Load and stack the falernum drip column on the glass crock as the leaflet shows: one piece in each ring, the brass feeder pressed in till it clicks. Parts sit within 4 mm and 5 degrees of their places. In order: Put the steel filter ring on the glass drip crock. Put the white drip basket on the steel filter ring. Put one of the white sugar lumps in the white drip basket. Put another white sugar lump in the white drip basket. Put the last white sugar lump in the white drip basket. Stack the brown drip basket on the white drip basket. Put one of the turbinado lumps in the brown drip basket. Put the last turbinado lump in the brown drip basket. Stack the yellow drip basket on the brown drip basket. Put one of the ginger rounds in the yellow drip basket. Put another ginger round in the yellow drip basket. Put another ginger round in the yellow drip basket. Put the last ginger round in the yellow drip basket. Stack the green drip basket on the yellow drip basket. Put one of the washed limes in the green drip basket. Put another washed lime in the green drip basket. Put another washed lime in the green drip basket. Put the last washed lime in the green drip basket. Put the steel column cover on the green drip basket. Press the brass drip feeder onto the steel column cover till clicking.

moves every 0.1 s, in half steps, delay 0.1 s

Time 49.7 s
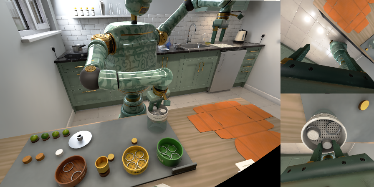C531 R515606388486596524414500450034e452548363 L623536471500600500424500435110e590478536

R499462501
R497456500500500500508
R482460492497504500500
R462470486496506498500
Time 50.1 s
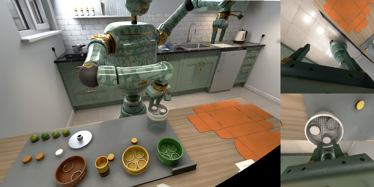C531 R515599388486596524414500450036e452544362 L623536471500600500424500435110e590478536

R437492473496508498500
R417512462496512498500
R410520461494512497500
R408522459494512497500
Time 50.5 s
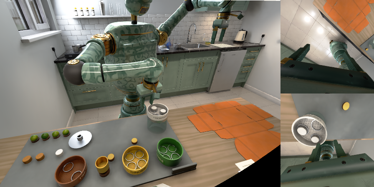C531 R502597383489597521410500456042e437542361 L623536471500600500424500435110e590478536

R408524459494512497500
R408524459493512498500
R408522459494512500500
R407522458494512500500
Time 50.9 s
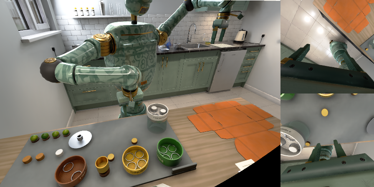C531 R482602374494598518407501464042e414540367 L623536471500600500424500435110e590478536

R408522459493512498500
R408522459493512498500
R407522458493512498500
R408522459492512500500
